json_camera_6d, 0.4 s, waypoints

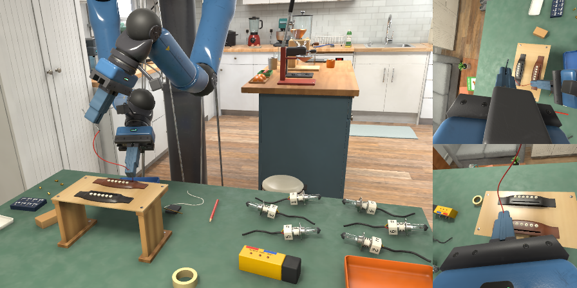R -216 68 920, -1 85 -53, -100 2 5, 0. L -270 -62 803, -51 85 10, 28 6 96, 1. Base. Camera 1350, -3 -94 -34
{"right": {"position": [-0.216, 0.068, 0.920], "rotation": [-0.057, -0.528, -0.847, -0.998, 0.022, 0.053], "gripper": 0.000}, "left": {"position": [-0.270, -0.062, 0.803], "rotation": [-0.811, -0.520, 0.266, 0.278, 0.058, 0.959], "gripper": 0.001}, "base": [0.000, 0.000, 0.000]}

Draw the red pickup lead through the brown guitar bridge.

{"right": {"position": [-0.218, 0.075, 0.931], "rotation": [-0.072, -0.687, -0.723, -0.995, 0.005, 0.095], "gripper": 0.000}, "left": {"position": [-0.270, -0.056, 0.815], "rotation": [-0.811, -0.521, 0.266, 0.277, 0.059, 0.959], "gripper": 0.000}, "base": [0.000, 0.000, 0.000]}
